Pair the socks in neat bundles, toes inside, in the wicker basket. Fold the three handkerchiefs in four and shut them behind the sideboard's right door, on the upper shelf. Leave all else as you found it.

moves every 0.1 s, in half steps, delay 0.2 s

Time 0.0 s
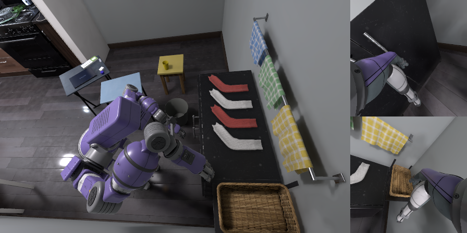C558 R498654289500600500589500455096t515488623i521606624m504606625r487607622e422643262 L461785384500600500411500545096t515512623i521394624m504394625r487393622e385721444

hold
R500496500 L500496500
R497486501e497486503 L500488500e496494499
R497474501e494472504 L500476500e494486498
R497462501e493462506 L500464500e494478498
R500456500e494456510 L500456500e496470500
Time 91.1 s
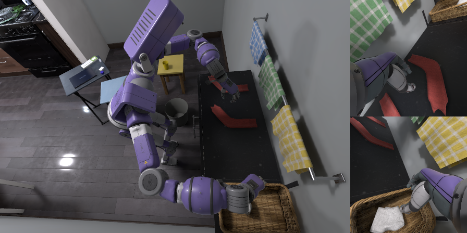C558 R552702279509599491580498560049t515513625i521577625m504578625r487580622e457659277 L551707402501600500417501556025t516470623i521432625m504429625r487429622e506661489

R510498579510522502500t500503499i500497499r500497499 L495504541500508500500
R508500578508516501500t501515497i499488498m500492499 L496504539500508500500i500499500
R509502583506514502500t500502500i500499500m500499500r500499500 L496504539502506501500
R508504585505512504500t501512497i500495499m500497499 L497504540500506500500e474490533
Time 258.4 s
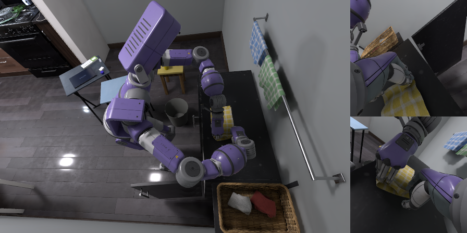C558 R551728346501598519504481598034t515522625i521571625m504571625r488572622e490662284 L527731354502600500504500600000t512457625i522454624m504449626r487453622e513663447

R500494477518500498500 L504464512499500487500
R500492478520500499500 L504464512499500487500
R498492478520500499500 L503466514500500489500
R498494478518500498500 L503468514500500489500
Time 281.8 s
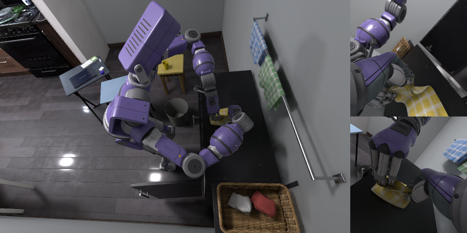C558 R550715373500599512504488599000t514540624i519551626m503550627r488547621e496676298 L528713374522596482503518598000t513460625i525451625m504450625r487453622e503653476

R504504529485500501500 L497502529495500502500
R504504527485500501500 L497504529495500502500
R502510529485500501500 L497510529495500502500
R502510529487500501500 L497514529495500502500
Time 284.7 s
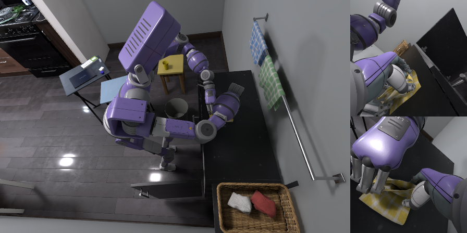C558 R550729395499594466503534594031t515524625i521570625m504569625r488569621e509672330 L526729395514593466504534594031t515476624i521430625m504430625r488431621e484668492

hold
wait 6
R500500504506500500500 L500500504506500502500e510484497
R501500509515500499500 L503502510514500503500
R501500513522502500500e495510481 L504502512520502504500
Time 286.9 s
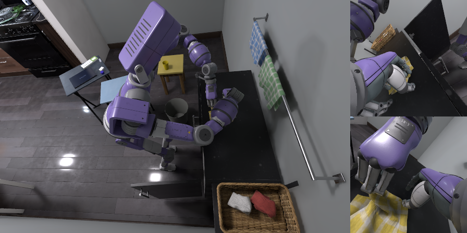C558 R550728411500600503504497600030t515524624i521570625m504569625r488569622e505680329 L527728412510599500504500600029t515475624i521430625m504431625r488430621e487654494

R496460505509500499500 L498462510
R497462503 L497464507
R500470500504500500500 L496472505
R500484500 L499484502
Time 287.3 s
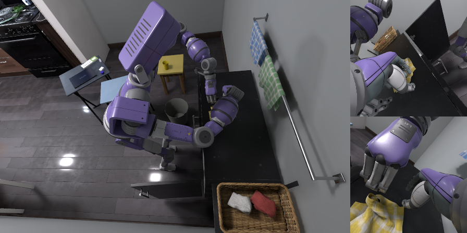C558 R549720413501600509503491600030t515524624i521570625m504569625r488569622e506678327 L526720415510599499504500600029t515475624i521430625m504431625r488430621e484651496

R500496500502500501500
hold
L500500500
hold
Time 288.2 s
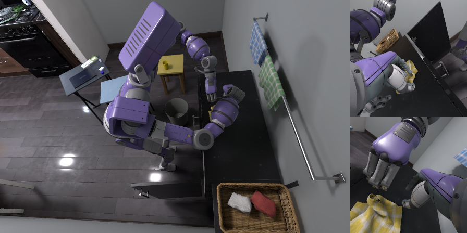C558 R550718409500599512504488599030t515524624i521570625m504569625r488569622e505678323 L527718413510599495504505600029t515475624i521430625m504431625r488430621e483651496

R494500459506500500500 L505506482487500501500
R494498461504500500500 L504506484485500501500
R488500463504500500500 L503506486485500501500
R487500463506500500500 L502508490487500501500
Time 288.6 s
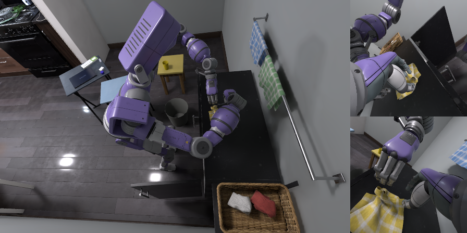C558 R549717399501599517504483599030t515524624i521570625m504569625r488569622e502680314 L527719408509598483504517599029t515475624i521430625m504431625r488430621e484654496

R486500464506500500500 L501508492487500501500
R485502466 L501510492489500500500e498510499
R482502469502500501500 L502510494494500500500
R477504472504500501500 L502512494496500500500
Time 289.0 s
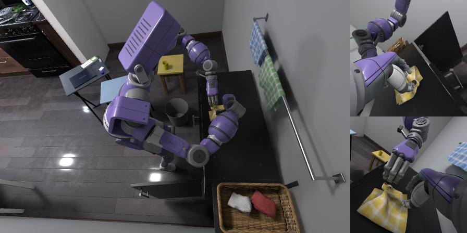C558 R546717392501598520504480598030t515524624i521570625m504569625r488569622e497682306 L528721406509596475504525597029t515475624i521430625m504431625r488430621e483658495

R474506473 L500514494
R473506475503500499500 L500516496498500499500
R471506476503500499500 L501518496496500499500
R466510478504500501500 L501520496496500500500
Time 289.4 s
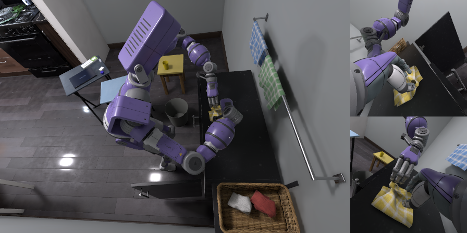C558 R541718386501597522504478597030t515524624i521570625m504569625r488569622e492683299 L528724405509596473504527596029t515475624i521430625m504431625r488430621e484660495

R465510480 L501522498
R470508484502498501500 L500518500
R476506489 L500514500498500499500
R490504494502500501500
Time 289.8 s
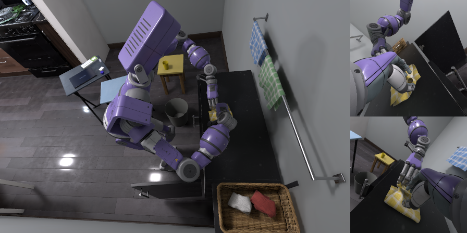C558 R533720381501597524503476597030t515524624i521570625m504569625r488569622e486685292 L528728404509595471504529596029t515475624i521430625m504431625r488430621e484663494

hold
R500500500500500500500
hold
Lt500499500i500502500m500502500r500502500
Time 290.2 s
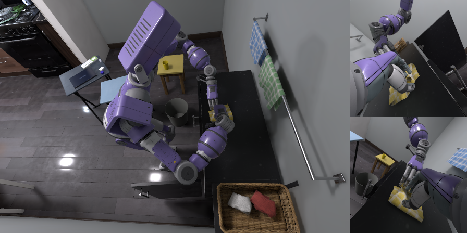C558 R532721381501597525504475597030t515524624i521570625m504569625r488569622e485685291 L528729404509595470504530595029t515475624i521430625m504431625r488430621e483664494

Lt500497500i500504500m500504500r500504500
Li500504500r500504500
Lt500497500i500504500m500504500r500504500
Lt500497500i500504500m500504500r500504500
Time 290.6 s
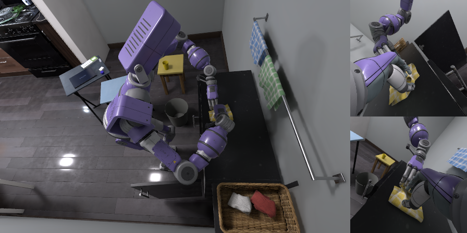C558 R532721381501597525503475597030t515524624i521570625m504569625r488569622e485685291 L528729404509595470504530595024t515473624i521434625m504434625r488434621e483664494

Li500504500m500504500r500504500
Lt500497500i500505500m500504500r500504500
Lt500497500i500505500m500504500r500504500
Lt500497500i500505500m500504500r500504500
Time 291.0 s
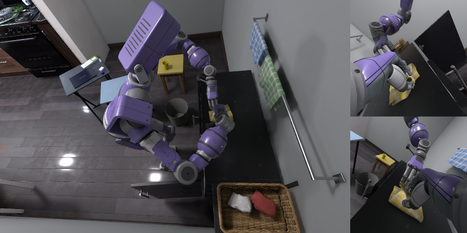C558 R532721381501597525503475597030t515524624i521570625m504569625r488569622e485685291 L528729404509595470504530595016t515470624i521439625m504439625r488439621e483664494

Lt500497500i500505500m500504500r500505500
Lt500497500i500505500m500504500r500505500
Lt499497500i500505500m500504500r500505500
Lt499497500i500506499m500505500r500505500
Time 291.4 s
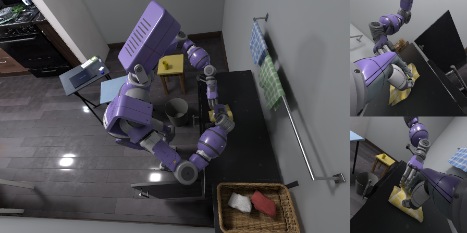C558 R532721381501597525503475597030t515524624i521570625m504569625r488569622e485685291 L528729404509595470504530595006t516466624i521445626m504444625r488445621e483664494

Lt500496500i500506499m500505500r500505500
Lt500496500m500505500r500505500
Lt500496500i500503499m500505500
Lt500495500
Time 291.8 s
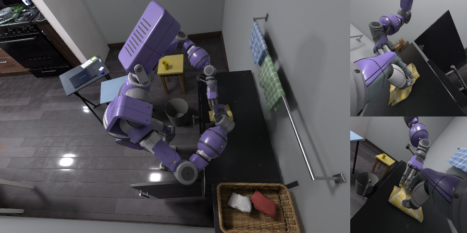C558 R532721381501597525503475597030t515524624i521570625m504569625r488569622e485685291 L528729404509595470504530595000t515463624i521450625m504450625r487451622e483664494

Lt500494500
Lt501493500
Lt501491499
Li499500500
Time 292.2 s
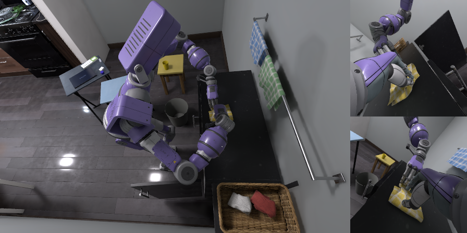C558 R532721381501597525503475597030t515524624i521570625m504569625r488569622e485685291 L528729404509595470504530595000t514462626i522451625m504452626r487453622e483664494

Lt501488496i499504499m501504498
Lt502481492i499510496m501506497
Lt503476489i498514494m501507496
Lt503478490i498514494
hold
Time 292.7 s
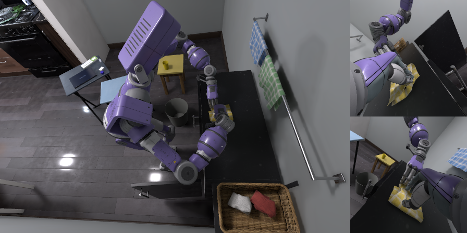C558 R532721381501597525503475597030t515524624i521570625m504569625r488569622e485685291 L528729404509595470504530595000t514456624i521449626m504453626r487453622e483664494

hold
L498498506493500502500
L496496511487500501500
L493496517478500502500
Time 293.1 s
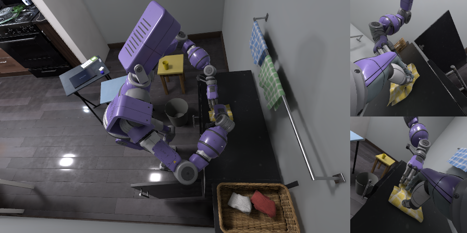C558 R532721381501597525504475597030t515524624i521570625m504569625r488569622e485685291 L528729404508595468504531595000t515455624i523450626m504453625r487453622e483665494

L492498521473500503500
L491502522474498501500
L492504521476498501500
L493506517480500501500
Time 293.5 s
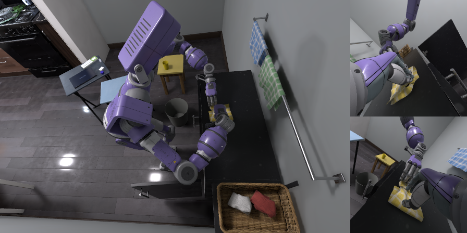C558 R532721381501597525503475597030t515524624i521570625m504569625r488569622e485685291 L526728408508588453503547588000t515455624i523450626m504454625r487453622e475670497

L497506514487500501500
L497504507
hold
hold
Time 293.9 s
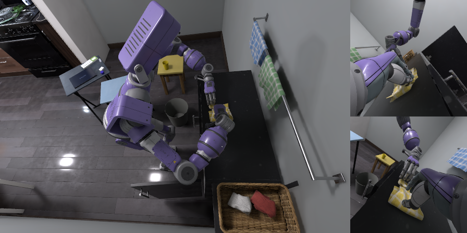C558 R532721381501597525504475597030t515524624i521570625m504569625r488569622e485685291 L525729411508582444503556582000t515455624i523450626m504454625r488453622e472673498

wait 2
R499502502497506501500 L500500500
R499504504495512502500
R500506506492518503500
R499508508490522503500e506492496
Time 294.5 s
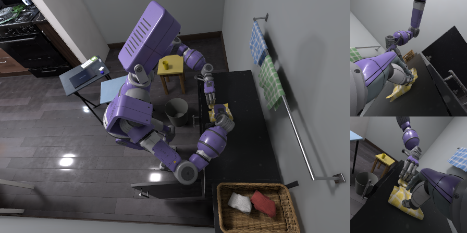C558 R532721381501597523508477597030t515524624i521570625m504569625r488569622e485685291 L525729411507582444503556583000t515455624i523450626m504454625r487453622e472673498

R496510509488524504500
R497512507488526504500
R499512508490526505500
R499514508490524505500
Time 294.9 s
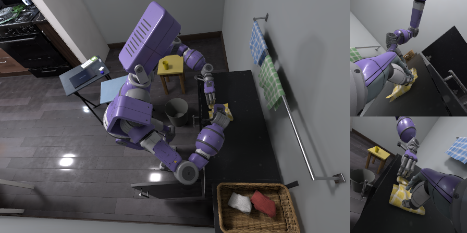C558 R532723382502599515523485596030t515524624i521570625m504569625r488569622e486684291 L525729411508582444503556583000t515455624i523450626m504454625r487453622e472674498

R498516506490524505500
R499518504490522503500
R499518502493512502500
R497520501
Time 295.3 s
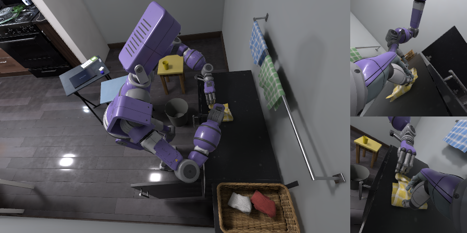C558 R531727383501600506543494590030t515524624i521570625m504569625r488569622e487686293 L525729411508582444503556583000t515455624i523450626m504454625r487453622e472674498

R499524502
R499524502
R500520500
R500516500
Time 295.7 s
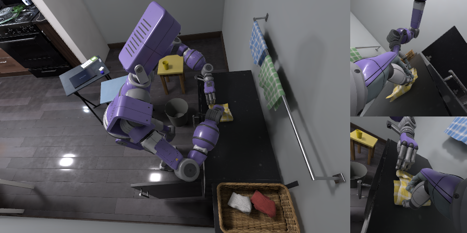C558 R531731384500600505544495590030t515524624i521570625m504569625r488569622e486688294 L525729411508582444503556583000t515455624i523450626m504454625r487453622e472674498

R500510500
hold
hold
Rt500505500i500495500m500495500r500495500
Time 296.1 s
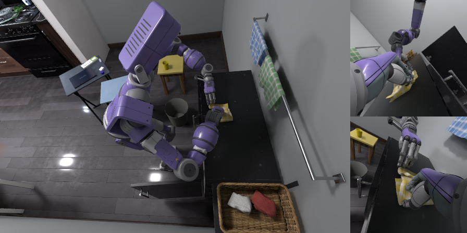C558 R531734384500600505544495590030t515524624i521570625m504569625r488569622e485689294 L525729411508582444503556583000t515455624i523450626m504454625r488453622e472674498

hold
Ri500495500m500495500r500495500
Rt500504500i500495500m500495500r500495500
Rt500504500i500495500m500495500r500495500
Rt500504500i500495500m500495500r500495500
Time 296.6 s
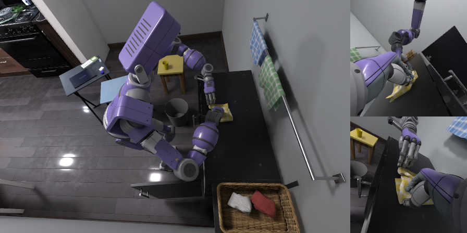C558 R531734384500600505544495590019t515529624i521563625m504563625r488563622e485689294 L525729411508582444503556583000t515455624i523450626m504454625r488453622e472674498

Rt500504500i500495500m500494500r500495500
Rt500505500i500494500m500494500r500495500
Rt500505500i500494500m500494500r500495500
Rt500506500i500494500m500494500r500495500
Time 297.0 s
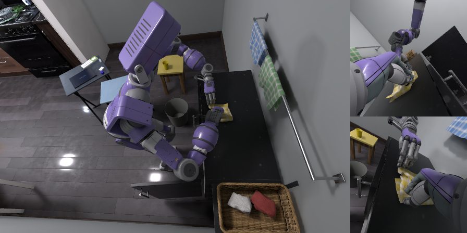C558 R531734384500600505544495590011t515532625i521558626m504557626r488557622e485689294 L525729411508582444503556583000t515455624i523450626m504454625r487453622e472674498

Rt500506499i500493499m500494499r500495500
Rt500507499i500493498m500493499r500495500
Ri500494498r500495500
Rt501511497i499494498m500497498
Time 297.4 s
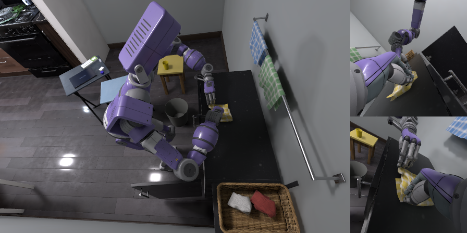C558 R531734384500600505544495590002t515535625i521552626m504552626r488551622e485689294 L525729411508582444503556583000t514455624i523450626m504454625r487453622e472674498

Rt502520493i499489496m501495497
Rt503527490i498485494m501493496
hold
hold
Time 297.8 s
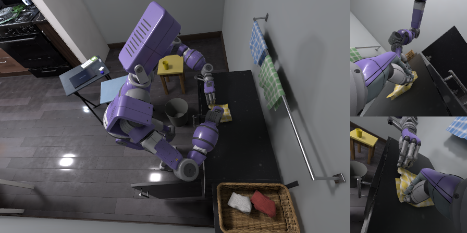C558 R531734384500600505544495590000t515536625i520550626m504550626r487547622e485689294 L525729411508582444503556583000t514455624i523450626m504454625r487453622e472674498

Rm500492496
hold
hold
R498498495 L501500498
R497496492t504527489 L500500494e497510497
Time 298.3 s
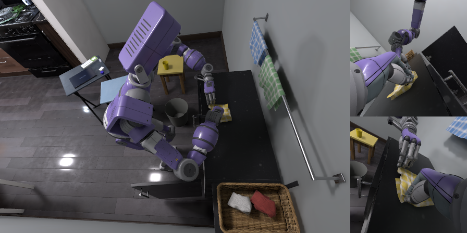C558 R531734384500600505544495590000t513536625i517550625m503550626r487547622e485689294 L525729411508582444503556583000t514455624i523450626m504454625r487453622e472674498

R496492488 L500500489e496514494
R493490484 L498502489e498512495
R492492482504494500500 L499502487e500512496
R493496480507488498500 L499502487e500512496
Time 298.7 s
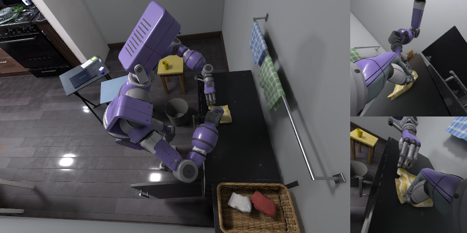C558 R530732381501600505544495590000t513536625i517550625m503550626r488547622e484687292 L525729409507582444503556583000t515455624i523450626m504454625r487453622e471676497

R495498481508482497500 L501500487t500502501i498500500m500496501r500496500e500510494
R495500481510476495500 L501500487t503481491i497513494m500504497r500499500
R495502481512472496500 L498502489i497515494m500507497r500501500
R497502480512474496500 L498502489t503480491m501507497
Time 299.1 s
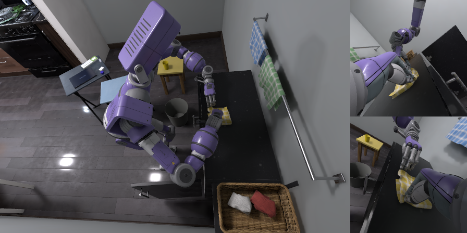C558 R529731377502599511531489594000t513536625i517550625m503550626r488547622e481685287 L525729406508582444503556583000t515455624i521448626m504453625r487451622e472678496

R496502481512474496500 L499502487
R496502481512474496500 L499502487
R498502484510478495500 L500502489
R498500489508482497500 L500502494
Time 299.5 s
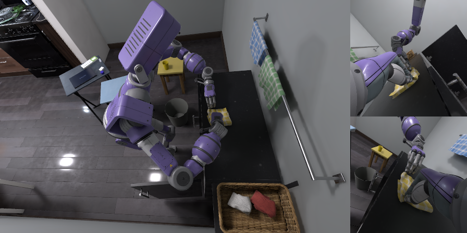C558 R528732373501598521512479597000t513536625i517550625m503550626r488547622e479685285 L525730403507582444503556583000t514455624i518448626m505454625r488453621e473679495

hold
L501500498
R500502500500500500500
hold
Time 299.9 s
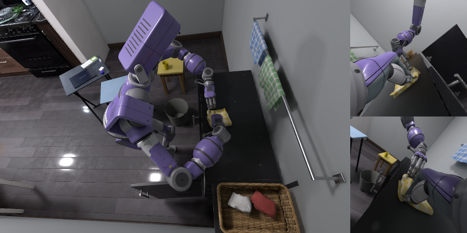C558 R528732372501597525504475597000t514536625i517550625m503550626r488547622e478686285 L525730402507582444503556583000t514455624i518448626m505454625r488453621e473679494

hold
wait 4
L501486503504500500500t503484493i501514495m500503498r500498501
L504472506509500499500t502500499i502500499m499492500r499488501
L507462509516500498500t501519501i502482501m499476501r499478501
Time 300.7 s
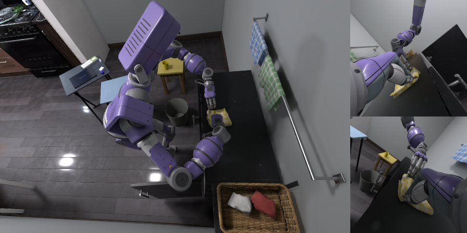C558 R528732372501597525504475597000t514536625i517550625m503550626r488547622e478686285 L525729402508583445503555583000t514455624i519448626m505454625r488452622e473678495

L510462508520500499500t501524500i501480500r500478500
L516468504522500500500t500521501i501482499m500486500r501486499
L520476497521502502500t500511500i500491498m500491499r501492499
L531482491518502503500i500496499
